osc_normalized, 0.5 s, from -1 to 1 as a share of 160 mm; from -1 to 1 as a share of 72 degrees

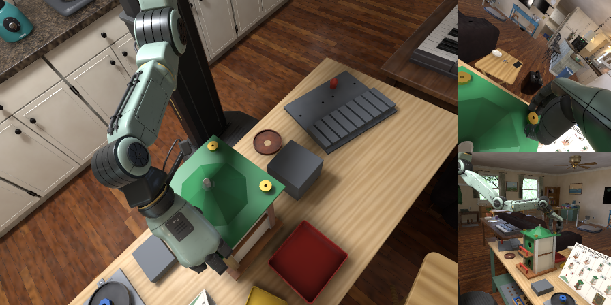R 581 -544 340, -1 -1 -100, 98 -21 -1, 30, tips 19 31 149, 31 80 150, 8 81 150, -13 49 80. Base. Camera 770 -559 915, -43 31 -85, 78 60 -18

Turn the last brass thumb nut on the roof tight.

[-0.003, 0.000, 0.003, 0.002, -0.003, 0.133, 0.48, 0.000, 0.000, 0.000, 0.000, 0.000, 0.000, 0.000, 0.000, 0.000, 0.000, 0.000, 0.000, 0.000, 0.000, 0.000]
